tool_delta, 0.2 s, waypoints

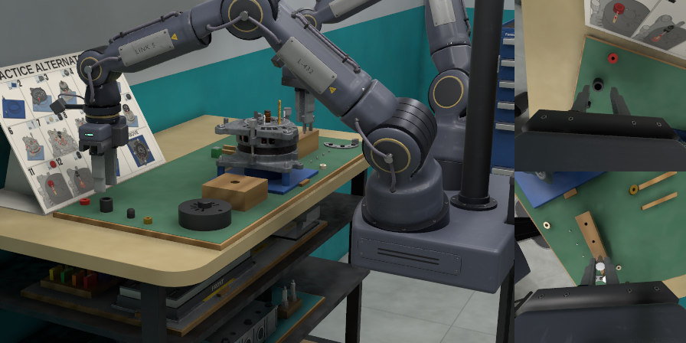R 115 447 1988, 0 100 0, -72 0 69, 15. L -286 480 1560, 0 100 0, 28 0 96, 38. Base. Camera 547, 0 28 96, 100 -1 0

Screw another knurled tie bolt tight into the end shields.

R500500469500500500485 L500500500 B500500500
